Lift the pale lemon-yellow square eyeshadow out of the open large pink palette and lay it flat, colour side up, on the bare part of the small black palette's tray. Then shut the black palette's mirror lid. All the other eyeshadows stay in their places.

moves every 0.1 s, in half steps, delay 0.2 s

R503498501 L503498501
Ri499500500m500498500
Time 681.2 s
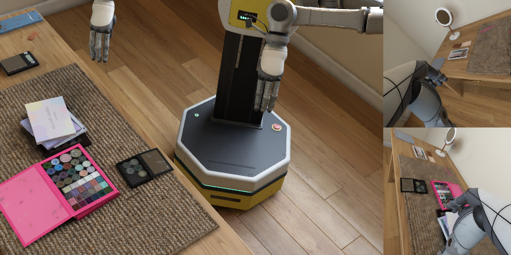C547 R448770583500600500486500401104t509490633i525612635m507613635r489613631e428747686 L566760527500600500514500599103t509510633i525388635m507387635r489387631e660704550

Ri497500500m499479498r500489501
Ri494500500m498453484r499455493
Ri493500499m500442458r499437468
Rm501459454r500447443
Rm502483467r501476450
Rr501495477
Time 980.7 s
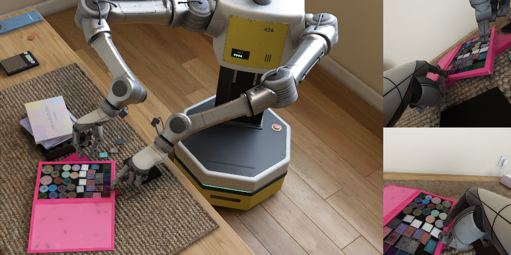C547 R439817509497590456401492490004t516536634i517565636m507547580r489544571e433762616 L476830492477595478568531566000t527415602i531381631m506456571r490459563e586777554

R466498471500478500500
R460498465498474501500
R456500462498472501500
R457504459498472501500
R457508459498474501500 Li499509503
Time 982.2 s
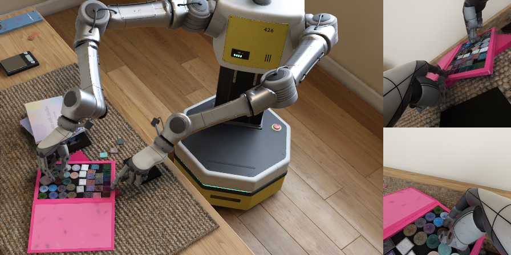C547 R419823490515590458413492452004t516536634i517565636m507547580r489544571e434767613 L476830492477595478568531566000t527415602i531381631m506456571r490459563e587777554

hold
R503498501
R504498500
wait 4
R501500502
hold
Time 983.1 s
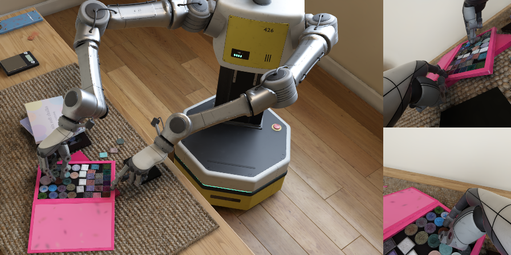C547 R420823490515590458413492452004t516536634i517565636m507547580r489544571e434767613 L476830492477595478568531566000t527415602i531381631m506456571r490459563e586777554

R501500502
R503500501
R502502499
hold
Li500509502
hold
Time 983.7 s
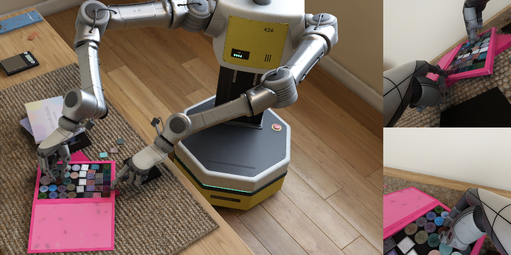C547 R420823490515590458413492452003t516536634i517565636m507547580r489544571e434767613 L476830492477595478568531566000t527415602i531381631m506456571r490459563e586777554

R501498502
Li499510503
Li499511503
hold
Li499511504
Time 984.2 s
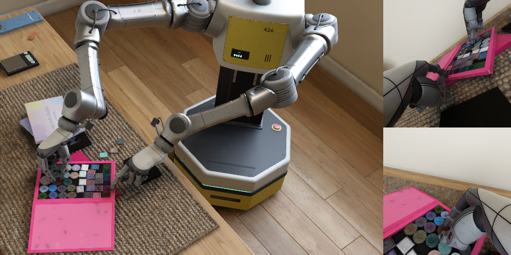C547 R420823490515590458413492452003t516536634i517565636m507547580r489544571e434767613 L476830492477595479568531566000t527415602i531381630m506456571r490459563e586777554

Li499511504
hold
R500498500 Li499509504
hold
Li499509503
Li500508503
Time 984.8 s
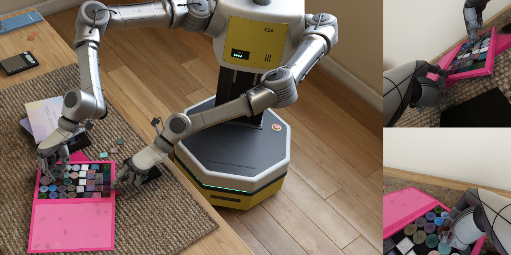C547 R419823490515590458413492452003t516536634i517565636m507547580r489544571e434767613 L476830492477595478568531566000t527415602i531382632m506456571r490459563e587777554

Li500508502
R500498500
hold
R501498502
R501498502
hold
R500498500
Li499509503
hold
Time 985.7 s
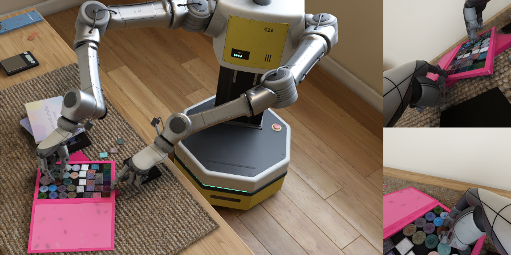C547 R419823490515590458413492452003t516536634i517565636m507547580r489544571e434767613 L476830492477595478568531566000t527415602i531381631m506456571r490459563e586777554

R501498502
hold
R500498500
R500498500
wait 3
R500498500
hold
hold
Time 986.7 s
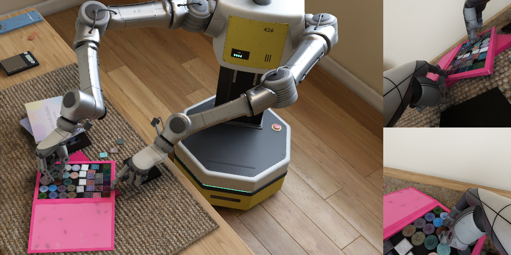C547 R419823490515590458413492452003t516536634i517565636m507547580r489544571e434767613 L476830492477595478568531566000t527415602i531381631m506456571r490459563e586777554

R501498502
Li500508503
hold
R500498500
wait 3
R503496503
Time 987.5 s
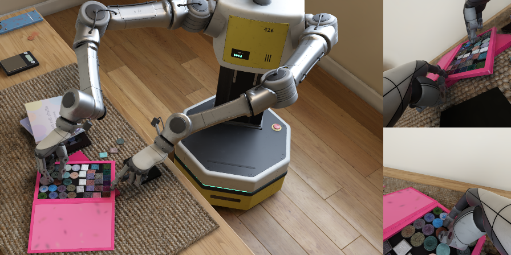C547 R418823490515590458413492452003t516536634i517565636m507547580r489544571e434767613 L476830492477595478568531566000t527415602i531381631m506456571r490459563e587777554

R503494503 Li499509502
R503492501
R503492501
R503490501
Li499509503
Li499510503
